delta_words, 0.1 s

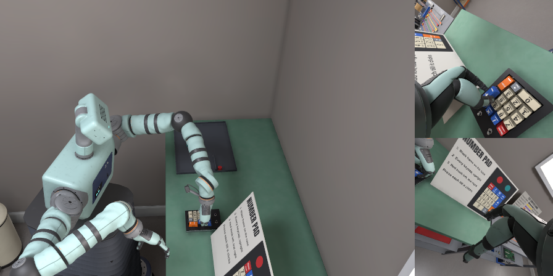R -150 1107 750, 0 100 0, 98 0 -21, 81, tips 13 -10 103, 18 89 104, 3 90 105. L 19 1279 1010, -3 94 35, -8 -35 93, 5, tips 13 -25 105, 13 -49 106, 6 -37 53. Camera 1331, 2 63 77, 100 -3 0

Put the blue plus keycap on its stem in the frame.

R right 0 tipaway 0t500500500 L down 9 ccw 1 close 5t501493498i501506498m500500501
